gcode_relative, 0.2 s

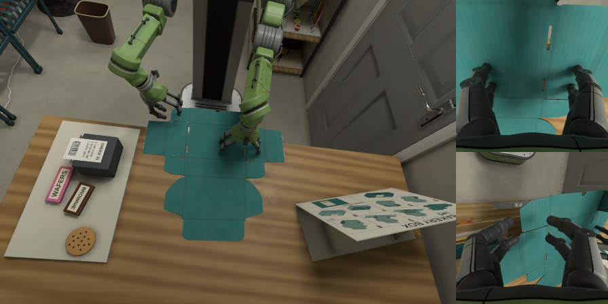R 483 -156 859, -1 48 -88, -4 88 48, 53, tips 18 -37 146, 18 32 146, -18 32 146, -18 -32 146. L 594 120 835, 0 0 -100, -5 100 0, 126, tips 19 74 146, 18 -74 146, -18 -74 146, -18 74 147. Base. Camera 1019 -14 1637, -44 10 -89, -5 99 13

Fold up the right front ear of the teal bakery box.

T1 G91 G1 X-8.0 Y-0.3 Z-13.5 A2.4 B0.2 C0.4 S59.3
T1 M100 (index) 0.0 7.6 1.5
T1 M100 (middle) 0.0 8.1 1.5
T1 M100 (ring) 0.0 -8.1 1.4
T2 G91 G1 X0.6 Y-0.3 Z-0.2
